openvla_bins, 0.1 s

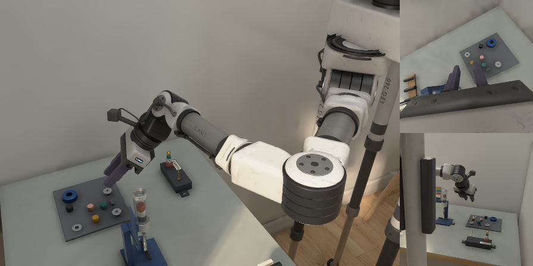R -211 102 881, -66 69 29, -19 -53 83, 30. Base. Camera 724, 0 -84 -55

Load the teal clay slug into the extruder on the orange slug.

120 134 143 129 132 130 70 128 128 128
